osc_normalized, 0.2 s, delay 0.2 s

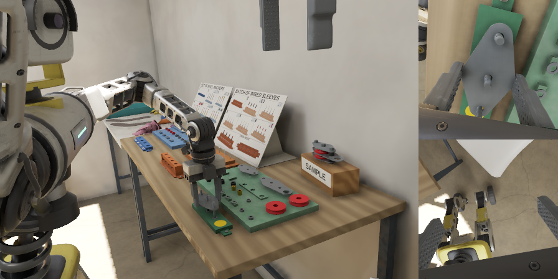R 398 -243 1310, 0 0 -100, 0 -100 0, 110. L 359 259 890, 0 1 -100, 97 23 0, 58. Base. Camera 244 -584 1308, 15 95 -27, 98 -18 -9

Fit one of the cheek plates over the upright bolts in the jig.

[0.000, 0.000, 0.000, 0.000, 0.000, 0.000, -1.00, -0.001, 0.000, -0.061, 0.000, 0.000, 0.000, 0.13, 0.000, 0.000, 0.000]
